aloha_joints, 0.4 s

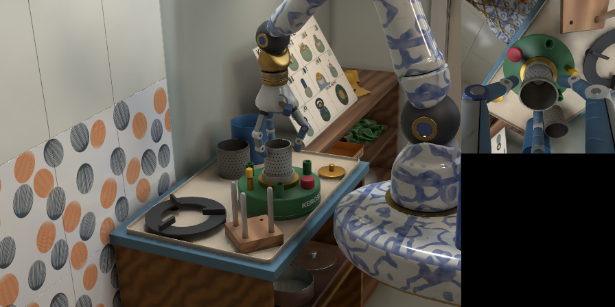R joints -5 13 -16 122 4 46 -26, 417 -65 949, -1 -1 -100, 98 21 -1, 71, tips 0 -43 146, 38 22 146, -37 22 146. Torso joints 520. Base. Camera -292 1380 1610, 46 -80 -39, -88 -48 -6
[-0.082, 0.224, -0.284, 2.132, 0.073, 0.801, -0.455, 0.50, 0.000, -0.043, 0.146, 0.038, 0.022, 0.146, -0.037, 0.022, 0.146, 0.520, 0.000, 0.000, 0.000]

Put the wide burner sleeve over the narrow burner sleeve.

[-0.085, 0.206, -0.286, 2.122, 0.065, 0.827, -0.448, 0.73, 0.000, -0.059, 0.146, 0.052, 0.030, 0.146, -0.051, 0.030, 0.146, 0.520, 0.000, 0.000, 0.000]
